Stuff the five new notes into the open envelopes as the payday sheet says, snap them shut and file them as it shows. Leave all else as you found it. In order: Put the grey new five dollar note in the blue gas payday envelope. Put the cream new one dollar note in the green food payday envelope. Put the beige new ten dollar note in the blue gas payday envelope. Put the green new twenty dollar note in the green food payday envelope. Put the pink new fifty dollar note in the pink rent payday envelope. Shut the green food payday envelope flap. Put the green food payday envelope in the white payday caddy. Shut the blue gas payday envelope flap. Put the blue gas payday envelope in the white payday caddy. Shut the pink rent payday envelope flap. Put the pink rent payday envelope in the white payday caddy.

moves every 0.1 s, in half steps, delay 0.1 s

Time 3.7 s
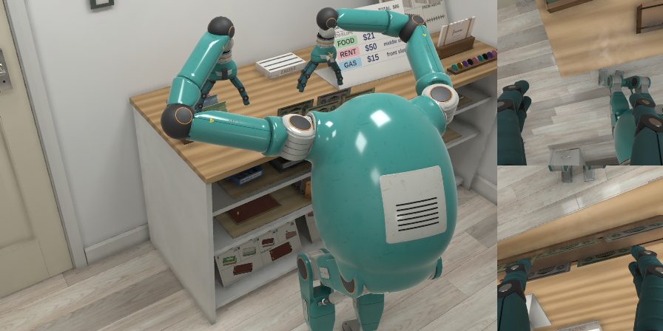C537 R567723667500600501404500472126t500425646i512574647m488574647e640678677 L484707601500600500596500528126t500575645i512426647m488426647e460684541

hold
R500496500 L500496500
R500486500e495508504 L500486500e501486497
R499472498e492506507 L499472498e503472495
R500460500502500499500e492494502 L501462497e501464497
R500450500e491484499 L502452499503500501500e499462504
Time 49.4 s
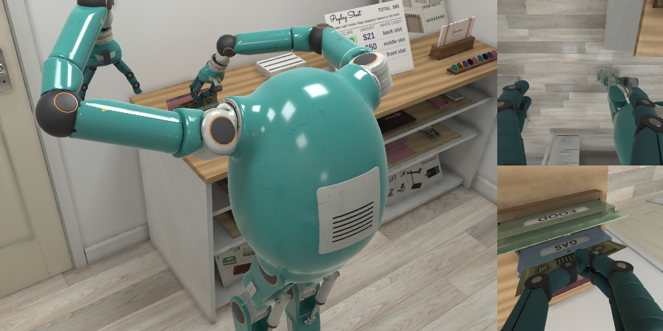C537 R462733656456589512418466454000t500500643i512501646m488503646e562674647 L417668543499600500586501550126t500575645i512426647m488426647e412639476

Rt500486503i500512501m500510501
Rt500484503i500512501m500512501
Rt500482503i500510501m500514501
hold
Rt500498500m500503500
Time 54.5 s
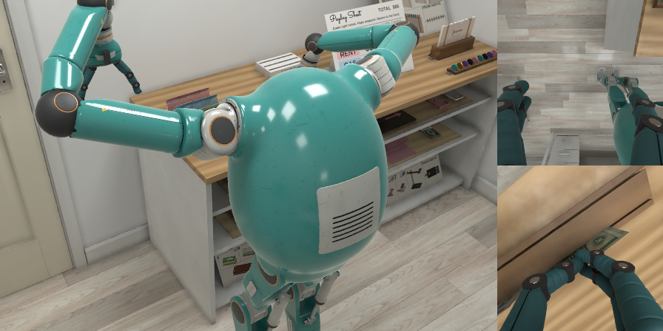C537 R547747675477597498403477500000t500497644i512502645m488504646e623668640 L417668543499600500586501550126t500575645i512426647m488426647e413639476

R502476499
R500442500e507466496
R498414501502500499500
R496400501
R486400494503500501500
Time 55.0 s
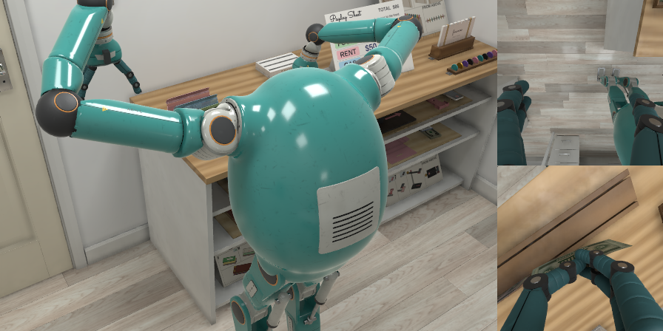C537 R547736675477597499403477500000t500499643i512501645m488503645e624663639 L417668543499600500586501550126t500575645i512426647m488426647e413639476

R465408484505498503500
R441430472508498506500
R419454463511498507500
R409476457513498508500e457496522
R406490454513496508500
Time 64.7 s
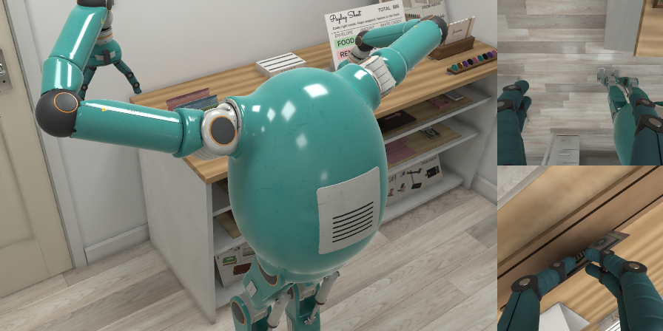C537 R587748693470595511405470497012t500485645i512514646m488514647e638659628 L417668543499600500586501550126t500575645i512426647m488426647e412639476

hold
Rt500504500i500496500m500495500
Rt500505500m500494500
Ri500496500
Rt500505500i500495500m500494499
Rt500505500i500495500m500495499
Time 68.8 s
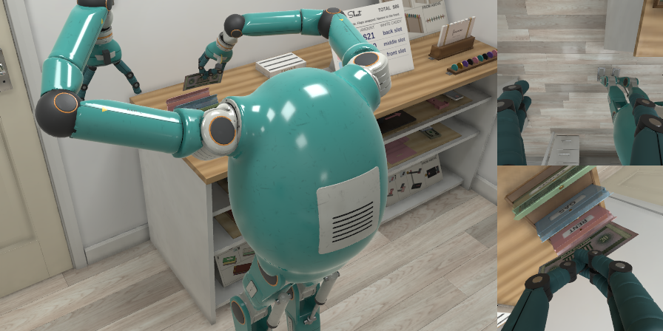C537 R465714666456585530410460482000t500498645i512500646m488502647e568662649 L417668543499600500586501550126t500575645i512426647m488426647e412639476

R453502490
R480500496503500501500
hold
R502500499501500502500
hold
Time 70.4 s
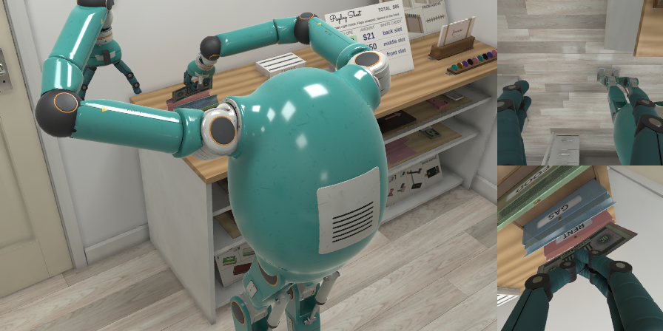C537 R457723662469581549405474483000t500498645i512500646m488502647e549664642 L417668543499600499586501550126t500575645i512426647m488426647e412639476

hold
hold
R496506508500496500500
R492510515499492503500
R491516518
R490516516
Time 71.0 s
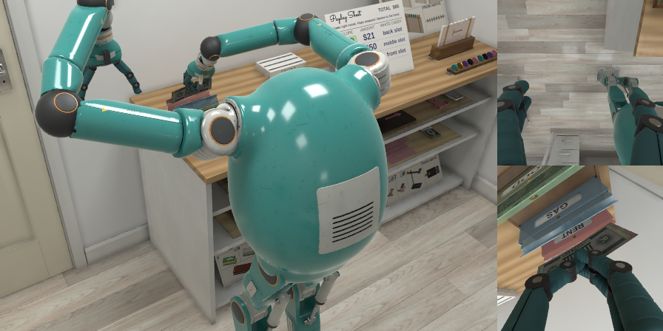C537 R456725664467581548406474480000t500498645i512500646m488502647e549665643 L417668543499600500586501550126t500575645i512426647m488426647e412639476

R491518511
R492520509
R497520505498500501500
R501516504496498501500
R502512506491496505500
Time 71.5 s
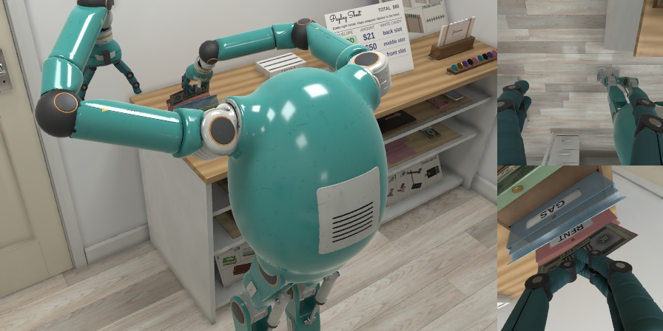C537 R455730667467582547406473480000t500498645i512500646m488502647e548669642 L417668543499600500586501550126t500575645i512426647m488426647e412639476

R503512510487494506500
R503512510483494507500
R503510510483496507500
R502506506489498506500
hold
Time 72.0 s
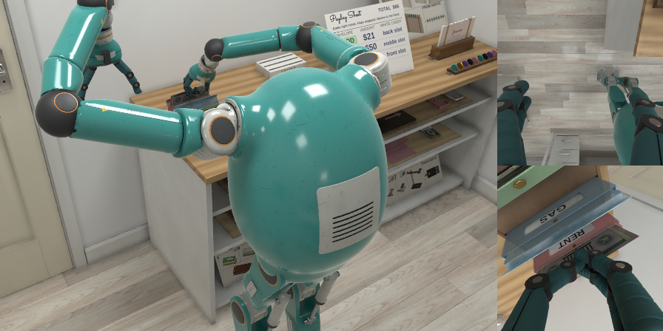C537 R455733669460585536408466479000t500498645i512500646m488502647e552672644 L417668543499600500586501550126t500575645i512426647m488426647e412639476

hold
Rt500521487
Ri500485491m500481489
R501498497t500514491i500491494m500488492
R503496495t500504497i500498498m500496497
Rt500488501i500512501m500510500
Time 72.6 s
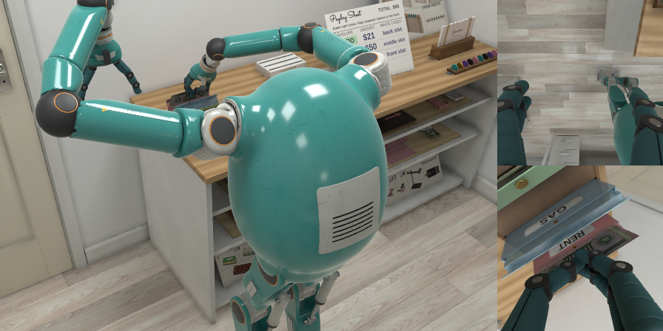C537 R455733668459585534409464480000t500498644i512501646m488503647e553672644 L417668543499600500586501550126t500575645i512426647m488426647e412639476

Rt500486501i500512501m500512500
Rt500484502m500514500
Rt500491501m500509500
Rt500498500m500503500
R500494500m500499500
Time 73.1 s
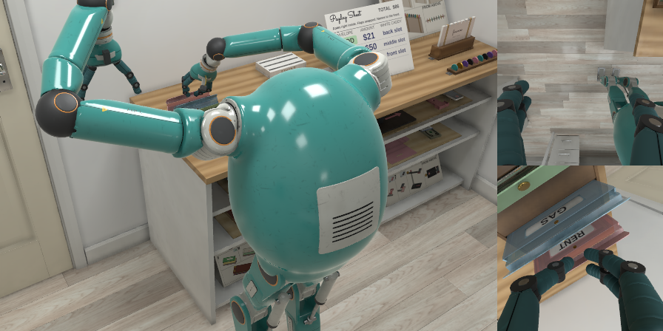C537 R455733668459585534409464480014t500483646i512513647m488516646e553672644 L417668543499600500586501550126t500575645i512426647m488426647e412639476

R502468499t500502500
R504442501498506501500
R513450500495518504500
R522476497491528505500e512480505
R526494496490532507500
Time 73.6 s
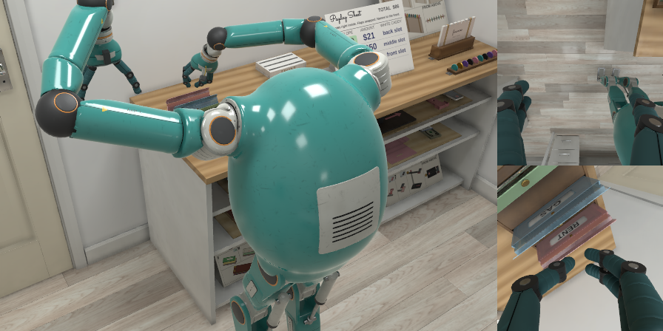C537 R457724668461585535408462489012t500485646i512514647m488514646e555668645 L417668543499600500586501550126t500575645i512426647m488426647e412639476

R524498497490534507500
R524502497490536507500
R522498497492534507500
R522500497492534507500
R523500499490534507500
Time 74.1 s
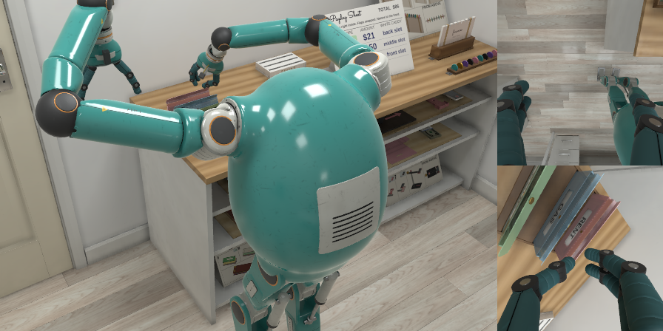C537 R464723667467586540413456522012t500485646i512514647m488514646e558667646 L417668543499600500586501550126t500575645i512426647m488426647e412639476

R521500500490534507500
R520500498492534507500
R520500496492534507500
R520500498490534507500e505498503
R520500498490534507500
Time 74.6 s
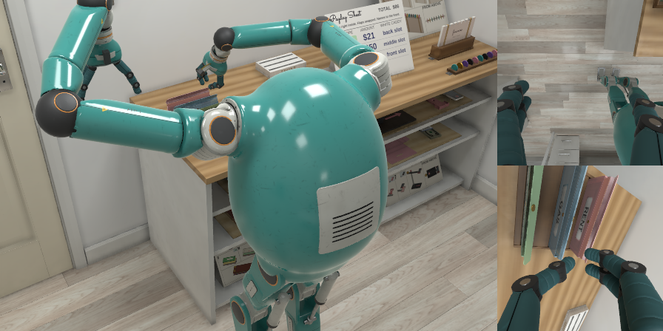C537 R470723667473587542428453552012t500485646i512514647m488514646e560668647 L417668543499600500586501550126t500575645i512426647m488426647e412639476

R522500497492534507500
R522500497492534507500
R521500500490534507500
R520500498490534507500
R520500498490534507500
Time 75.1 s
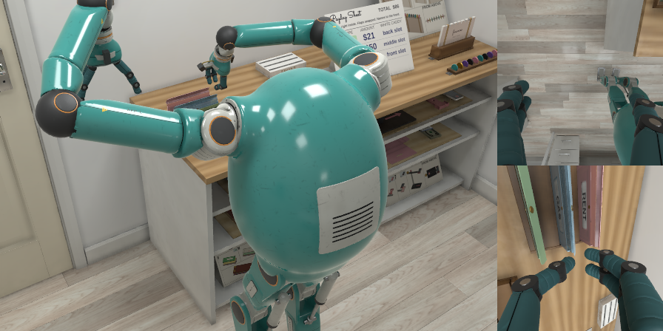C537 R476723666480589541453455576012t500485646i512514647m488514646e562669647 L417668543499600500586501550126t500575645i512426647m488426647e412639476

R520500498492534507500
R522498497492534507500
R523500499492534507500e509498501
R523500499490534507500
R523498499490534507500
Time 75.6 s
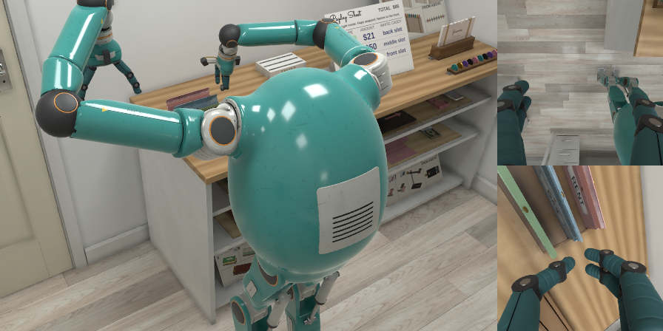C537 R482723666487591539483459590012t500485646i512514647m488514646e565670648 L417668543499600500586501550126t500575645i512426647m488426647e412639476

R522502497490534507500
R522500497492534507500
R525500499492532507500
R521500500492526507500
R516500499493520504500
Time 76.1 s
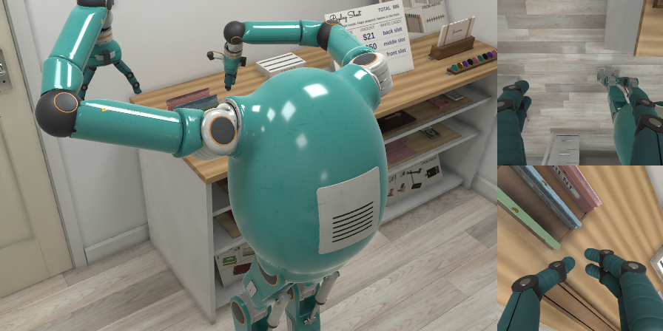C537 R489723665491594534514468593012t500485646i512514647m488514646e568672648 L417668543499600500586501550126t500575645i512426647m488426647e412639476

hold
R502500499500504500500
hold
hold
hold
B500498503
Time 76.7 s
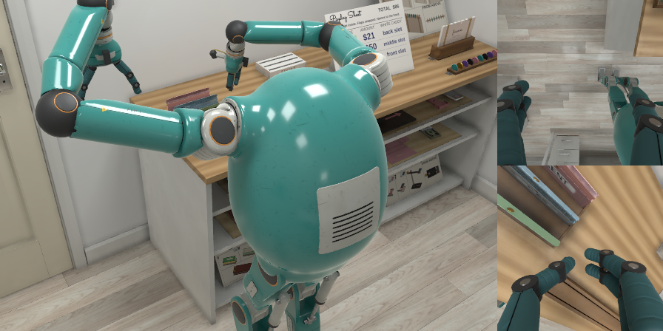C537 R490723665492594533522470593012t500485646i512514647m488514646e570673648 L417668543499600500586501550126t500575645i512426647m488426647e412639476

B500494508
B499490514
B499486519
B499482524
B499479530
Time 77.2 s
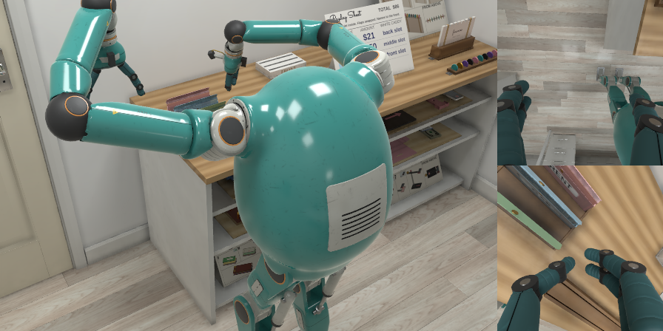C537 R488723664491594532517470594012t500485646i512514647m488514646e569673651 L421668539499600500584501554126t500575645i512426647m488426647e418639473

B498475535
B498472538
B498470542
B499468546
B499465549
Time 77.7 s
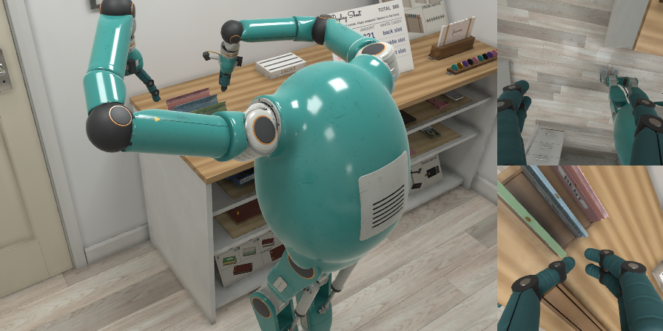C537 R483723663486594531504470595012t500485646i512514647m488514646e564672661 L434668530499600500575501566126t500575645i512426647m488426647e439639464

B499464551
B498463552
B498462553
B498461554
B499462554
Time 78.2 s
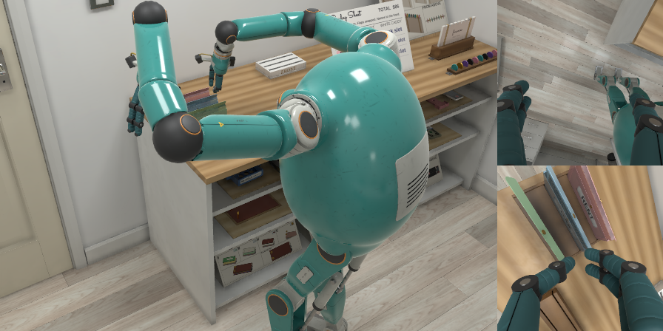C537 R475723660481594527485470594012t500485646i512514647m488514646e556673674 L453668520500600500561501579126t500575645i512426647m488426647e471639456

B499462553
B499464551
B498465549
B498467546
B498469544
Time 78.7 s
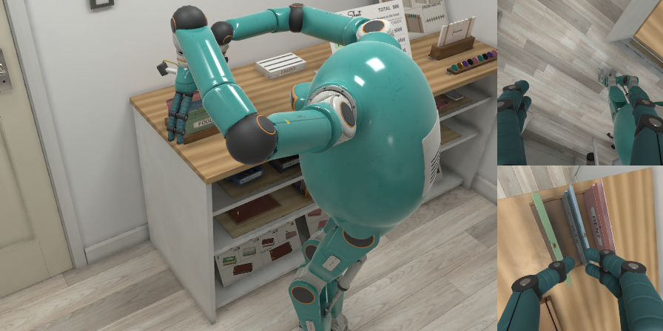C537 R468723656476594523467470589012t500485646i512514647m488514646e544672685 L474668514500600499544501590126t500575645i512426647m488426647e504639455

B499472540
B499475535
B499478531
B499481526
B499485521
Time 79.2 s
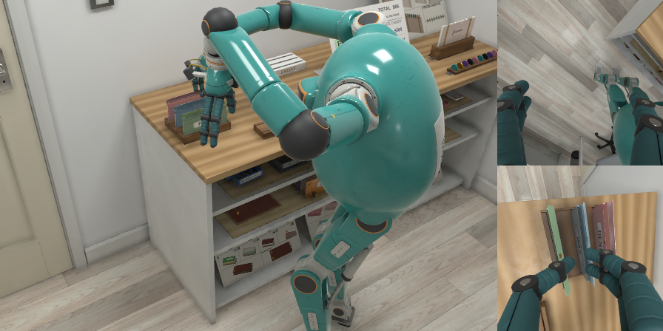C537 R464723652473594519455470584012t500485646i512514647m488514646e535673692 L489668513500600499532501595126t500575645i512426647m488426647e529639459

B499489515
B499493509
B500497504
hold
hold
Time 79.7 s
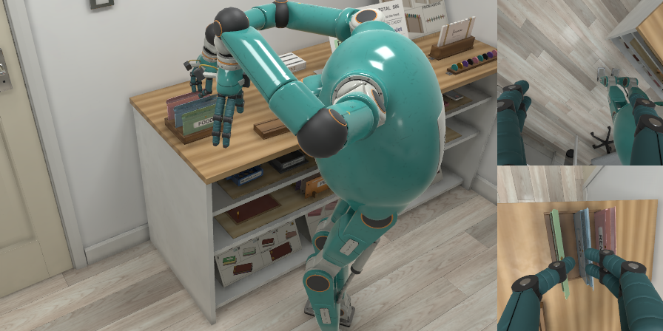C537 R463723651472594518451470582012t500485646i512514647m488514646e531673694 L494668513500600499528501596126t500575645i512426647m488426647e537639461

hold
hold
R497518499
R495536497
R497528497
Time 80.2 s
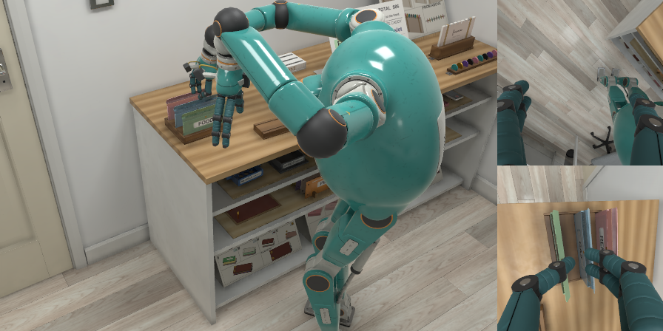C537 R462726651472594518451470582012t500485646i512514647m488514646e531673694 L494668512500600499528501596126t500575645i512426647m488426647e537639461

hold
hold
hold
R496520499
R495536497t500496500i500504500m500504500
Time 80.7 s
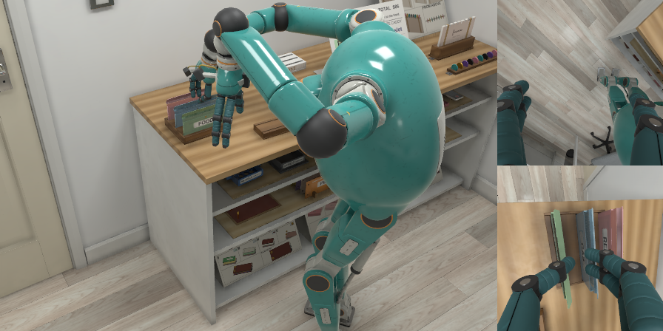C537 R462728651472594518452470582012t500485646i512514647m488514646e531675693 L494668512500600499528501596126t500575645i512426647m488426647e537639461

R501532489t500495500i500505500m500505500
R509516481
R514510477
R514512479
R511516482
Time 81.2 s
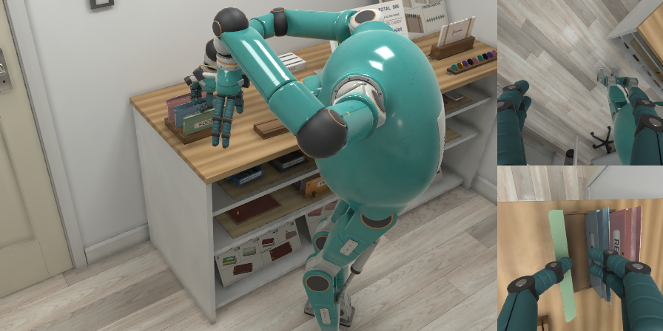C537 R463734647472594518452469582020t500481645i512518647m488519646e530679692 L494668512500600499528501596126t500575645i512426647m488426647e537639461

R508520487t500499500i500499500
R504520492t500505499i500496499m500497499
R501520497t500510497i500492498m500493498
R501518502t500516494i500488496m500488496
R499516503t500519491i500485494m500485495
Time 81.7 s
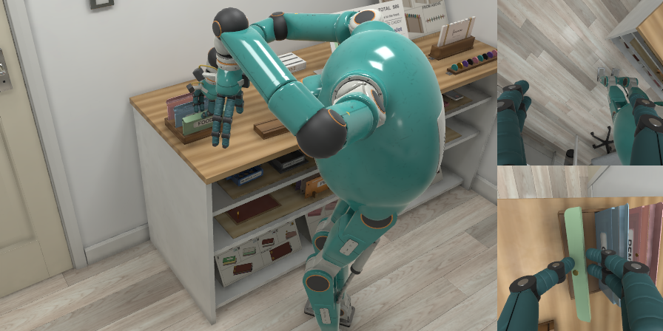C537 R465740644472594518452470582011t500486644i512514646m488515645e530682690 L494668512500600499528501596126t500575645i512426647m488426647e537639461

R499514503t500512495i500490497m500490497
R499516503t500502500i500498500m500496500
Rt500496503i500501502m500498501
Rt500495503i500503502m500499501
hold
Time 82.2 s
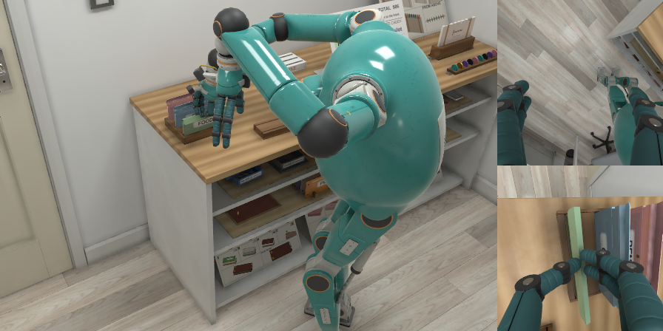C537 R464741645471594519452469582001t500492642i512508644m488512644e531683690 L494668512500600499528501596126t500575645i512426647m488426647e537639461

Rt500499501i500504502m500499501
Rt500501500i500502502m500498500
Rt500502499i500501502m500497499
Rt500503499i500500502m500495499
Rt500504498i500499501
Rm500494498
Rt500505498i500498501m500494498
Rt500506498m500493498
Ri500497501
Rt500507497i500496500m500492497
Rt500508497i500495500m500491497
Rt500509496i500494499m500490496
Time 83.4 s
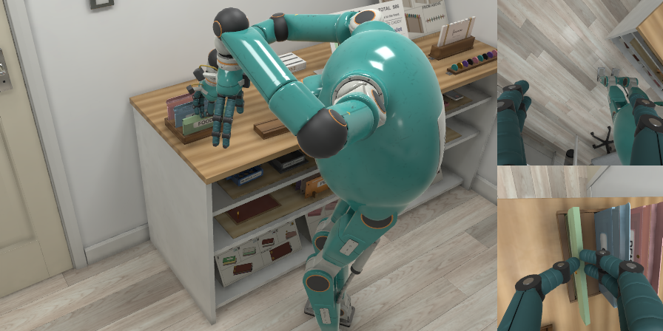C537 R464741645471594519452469582001t500491644i512507643m488512646e531683690 L494668512500600499528501596126t500575645i512426647m488426647e537639461

R501504502t500510495
R501496502t500508496i500495499m500492497
R501496502t500503499i500498499m500498499
Rt500499500i500501499m500501500
Rt500497500i500503499m500503500
Rt500496500i500504500m500504500
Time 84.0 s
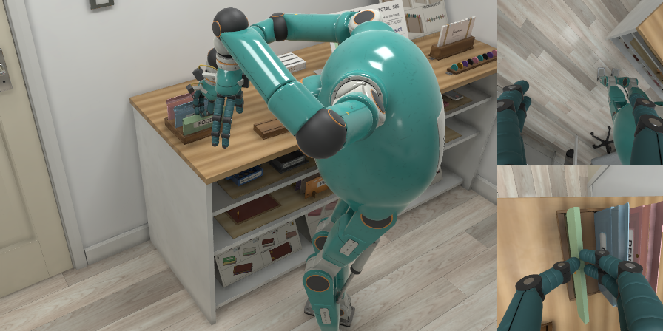C537 R464740645472594518451470582001t500491644i512507644m488512646e531683691 L494668512500600499528501596126t500575645i512426647m488426647e537639461

R498500501t500495500i500505500m500505500
Rt500493501i500506502e498492501
Rt500493501i500506502
Ri500506503m500502501
Rt500497501
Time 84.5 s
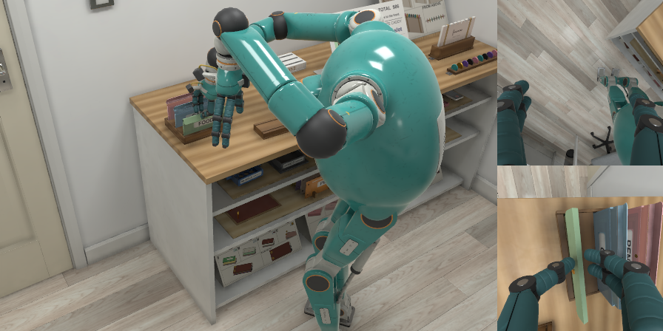C537 R464740645472594519452469582015t500484644i512514645m488518646e530682691 L494668512500600499528501596126t500575645i512426647m488426647e537639461

Rt500498501i500503501
hold
hold
R500506500i500501500
R500512500
R500514500
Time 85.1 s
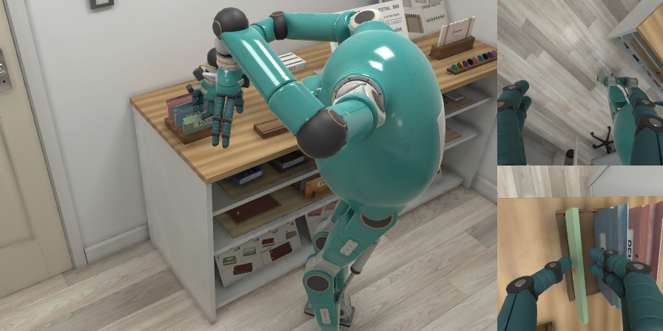C537 R464740645472594518452470582022t500480645i512519646m488519647e530682691 L494668512500600499528501596126t500575645i512426647m488426647e537639461

R500512500
hold
hold
Rt500504500i500496500m500495500
Rt500505500i500495500m500494500
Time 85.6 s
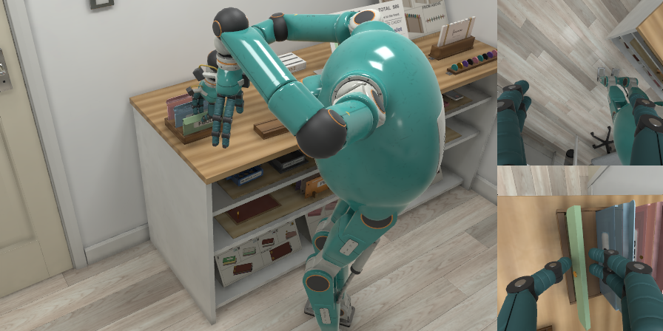C537 R464742645472594518452470582022t500480645i512519646m488519647e530683690 L494668512500600499528501596126t500575645i512426647m488426647e537639461

hold
Rt500505500i500495500m500494500
Rt500505500i500495500m500494500
Rt500502500i500495500m500494500
Rt500499500i500495500m500500499
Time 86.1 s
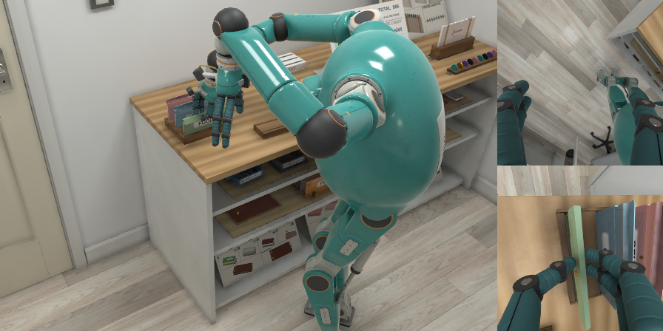C537 R464742645472594518452470582008t500486646i512512647m488512647e530683690 L494668512500600499528501596126t500575645i512426647m488426647e537639461

Rt500505498i500497499m500496498
Rt500514494i500493496m500490495
Rt500522490i500488494m500485494
Rt500522489i500486493m500483493
Rt500520490m500484493
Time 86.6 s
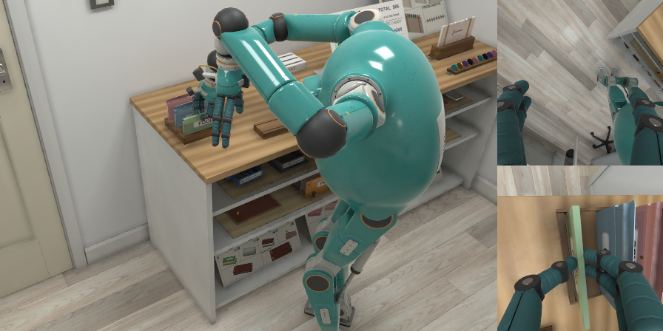C537 R464742645472594518451470582003t500489645i512510646m488509646e530683690 L494668512500600499528501596126t500575645i512426647m488426647e537639461

Ri500486494m500484493
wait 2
R500466500
R500430500
R501406504
R506402511
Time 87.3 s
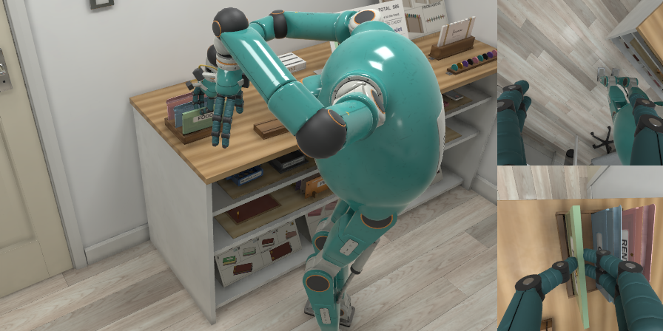C537 R464735645472594518452469582003t500489645i512509646m488509646e530680691 L494668512500600499528501596126t500575645i512426647m488426647e537639461

R517410534e516446531
R529428560499500498500
R538456580
R546480592497500497500
R549494596
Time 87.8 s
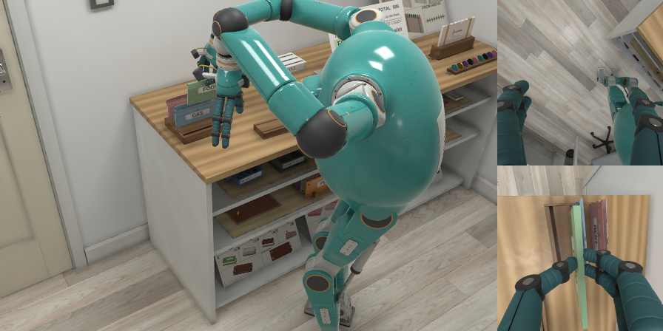C537 R470714657472594518451470582002t500489645i512509646m488509646e537668701 L494668512500600499528501596126t500575645i512426647m488426647e537639461

R549498596
R547500596497500499500e585484557
R548500598
R549500596499500496500
R549500596499500496500
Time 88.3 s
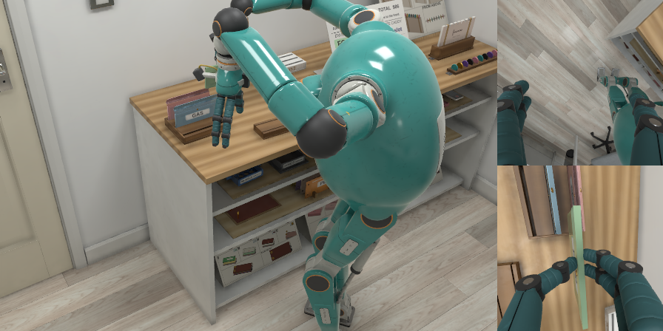C537 R483713684473595516451473583002t500489645i512509646m488509646e560665718 L494668512500600499528501596126t500575645i512426647m488426647e537639461

R548500598
R548500598497500499500
R547500596
R547500596497500499500
R549500596
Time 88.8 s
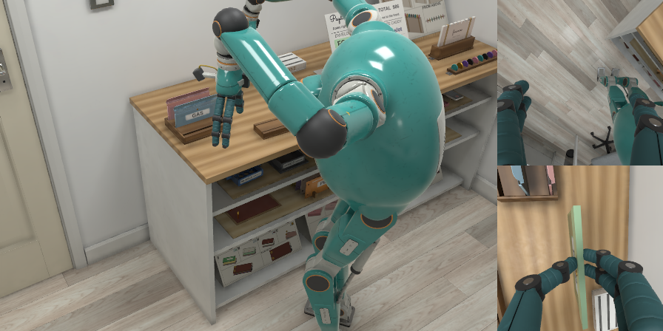C537 R497713710475596514450475583002t500489645i512509646m488509646e583659725 L494668512500600499528501596126t500575645i512426647m488426647e537639461

R549498596499500498500
R548500598499500498500
R547500596497500499500
R550500598
R550500598499502498500
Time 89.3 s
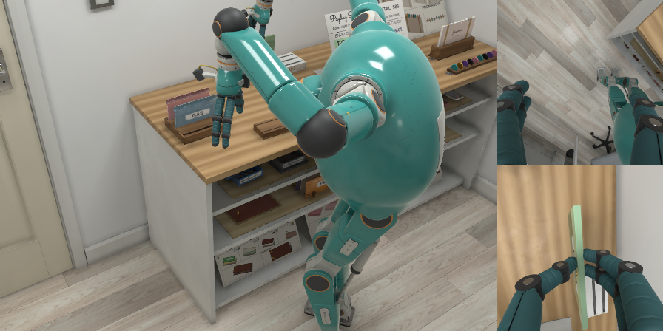C537 R510713736476596512450477583002t500489645i512509646m488509646e599653726 L494668512500600499528501596126t500575645i512426647m488426647e537639461

R548500598499502496500
R547500596
R550500598499500498500
R550500598497500499500
R546502592e487508504
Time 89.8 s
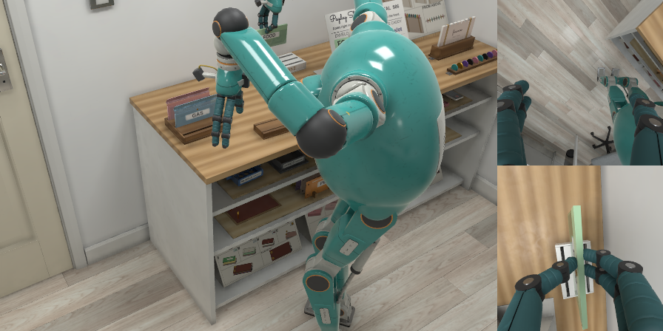C537 R523713763478597510450480584002t500489645i512509646m488509646e604651725 L494668512500600499528501596126t500575645i512426647m488426647e537639461

R542508585499500498500
R527522559
R514540525
R505528509
hold
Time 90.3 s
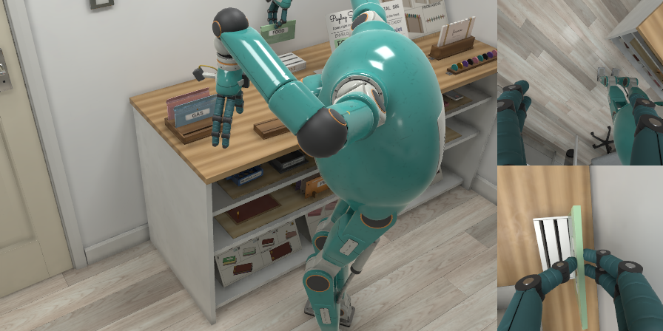C537 R532718781478597508450481584002t500489645i512509646m488509646e600655726 L494668513500600499528501596126t500575645i512426647m488426647e537639461

hold
hold
R496516499500496500500
R492534500500494500500
R494548500
